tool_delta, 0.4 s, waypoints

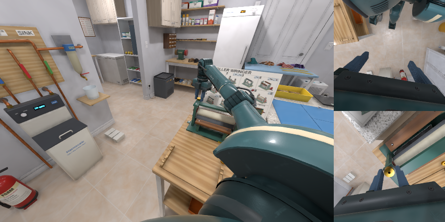R 210 342 643, 0 100 0, 58 0 -81, 33. L -241 95 15, 0 100 0, -78 0 -62, 110. Base. Head -39 34. Camera 542, 0 57 82, 100 0 0

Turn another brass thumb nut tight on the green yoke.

R500500500500499396500 B501500500
